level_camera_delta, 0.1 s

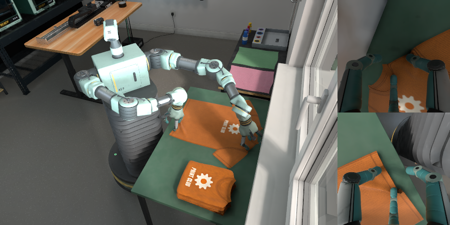R -63 1067 1041, -19 98 8, -12 -10 99, 63, tips 0 -40 146, 34 20 146, -34 20 147. L 357 1065 862, 32 94 -13, -77 17 -62, 63, tips 0 40 146, 34 -20 147, -34 -20 146. Base. Camera 1094, -6 68 73, 100 9 0

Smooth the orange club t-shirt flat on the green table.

R499502500500500500501t500500500i500500501m500500500 L501502500500500500501t500500500i500500500m500500500 B500500500
